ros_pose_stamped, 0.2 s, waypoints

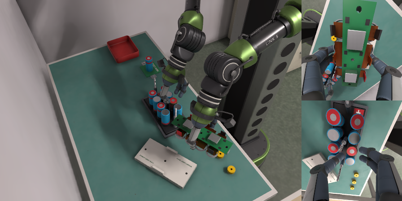R 320 52 809, 1 0 -100, -97 -26 -1, 35, tips 0 -26 145, 12 26 146, -12 26 146. L 342 269 860, 0 0 -100, 89 46 0, 74, tips 0 45 145, 12 -46 147, -12 -46 147. Base. Camera 635 618 1557, -24 -60 -76, -90 43 -6
right_pose: {position: {x: 0.3199, y: 0.0521, z: 0.8088}, orientation: {x: -0.793, y: 0.609, z: -0.001, w: 0.002}}
right_gripper: {position: 0.0349}
right_thumb: {thumb_x: 0.0000, thumb_y: -0.0263, thumb_z: 0.1453}
right_index: {index_x: 0.0115, index_y: 0.0256, index_z: 0.1463}
right_middle: {middle_x: -0.0115, middle_y: 0.0256, middle_z: 0.1463}
left_pose: {position: {x: 0.3424, y: 0.2686, z: 0.8600}, orientation: {x: -0.521, y: -0.854, z: 0.001, w: 0.001}}
left_gripper: {position: 0.0742}
left_thumb: {thumb_x: 0.0000, thumb_y: 0.0451, thumb_z: 0.1450}
left_index: {index_x: 0.0115, index_y: -0.0461, index_z: 0.1467}
left_middle: {middle_x: -0.0115, middle_y: -0.0462, middle_z: 0.1466}
base: {forward: 0.0000, left: 0.0000, turn_left: 0.000}

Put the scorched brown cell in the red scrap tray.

right_pose: {position: {x: 0.3203, y: 0.0517, z: 0.7883}, orientation: {x: -0.790, y: 0.613, z: -0.002, w: 0.003}}
right_gripper: {position: 0.0354}
right_thumb: {thumb_x: 0.0000, thumb_y: -0.0266, thumb_z: 0.1454}
right_index: {index_x: 0.0115, index_y: 0.0259, index_z: 0.1464}
right_middle: {middle_x: -0.0115, middle_y: 0.0259, middle_z: 0.1464}
left_pose: {position: {x: 0.3425, y: 0.2678, z: 0.8609}, orientation: {x: -0.524, y: -0.852, z: -0.001, w: 0.001}}
left_gripper: {position: 0.0601}
left_thumb: {thumb_x: 0.0000, thumb_y: 0.0275, thumb_z: 0.1431}
left_index: {index_x: 0.0115, index_y: -0.0314, index_z: 0.1457}
left_middle: {middle_x: -0.0115, middle_y: -0.0315, middle_z: 0.1456}
base: {forward: -0.0002, left: -0.0001, turn_left: 0.000}
